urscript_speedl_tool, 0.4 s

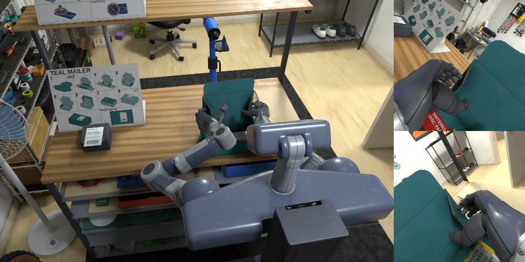R 207 881 1016, -56 42 72, 79 -1 62, 47, tips 15 17 125, 21 82 126, 4 76 126, -13 78 121, -28 79 109. L 45 881 991, 31 42 85, 94 0 -34, 47, tips 15 -17 124, 21 -81 126, 4 -79 125, -12 -78 122, -27 -79 109. Base. Camera 1926, -2 71 71, 100 2 0

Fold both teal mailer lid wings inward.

speedl(in_tool([0.003, -0.008, 0.006, 0.11, 0.00, -0.05]), a=5) # right
rq_move(147) # right
set_thumb([0.000, 0.000, 0.000]) # right
set_index([0.000, -0.009, -0.001]) # right
set_middle([0.000, 0.003, -0.001]) # right
set_ring([0.000, -0.003, 0.002]) # right
set_little([0.000, 0.000, 0.000]) # right
speedl(in_tool([0.003, 0.009, 0.005, -0.11, 0.00, 0.05]), a=5) # left
rq_move(145) # left
set_thumb([0.000, 0.000, 0.000]) # left
set_index([0.000, 0.007, -0.002]) # left
set_middle([0.000, 0.000, 0.000]) # left
set_ring([0.000, 0.000, 0.000]) # left
set_little([0.000, 0.000, 0.000]) # left
set_base([0.000, 0.000, 0.000])
